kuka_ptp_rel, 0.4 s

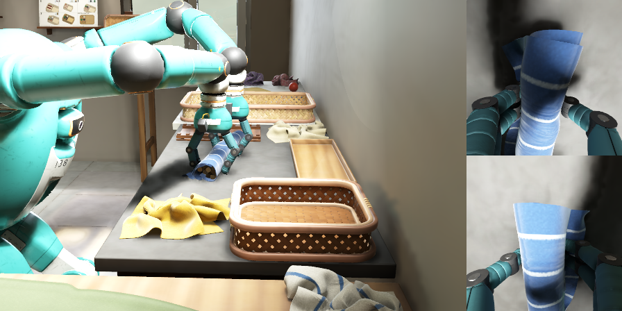R joints 123 51 -84 98 99 -83 -95, 508 -60 17, -2 0 -100, -98 20 2, 44, tips 0 -32 145, 12 29 146, -12 30 146. L joints 139 51 -109 91 -65 69 52, 544 88 18, -3 0 -100, 99 -14 -2, 24, tips 0 20 146, 12 -21 147, -12 -21 147. Torso joints 334. Base. Camera 609 -1269 391, -4 96 -27, 100 4 0

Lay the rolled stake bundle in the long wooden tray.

R: GRIP(13.1)
R: SET_thumb({thumb_x 0.0, thumb_y 12.0, thumb_z -3.0})
R: SET_index({index_x 0.0, index_y -8.2, index_z -2.0})
R: SET_middle({middle_x 0.0, middle_y -9.1, middle_z -2.1})
L: PTP_REL {A1 0.02, A2 0.02, A3 0.00, A4 0.05, A5 -0.01, A6 -0.01, A7 0.03}
L: GRIP(21.9)
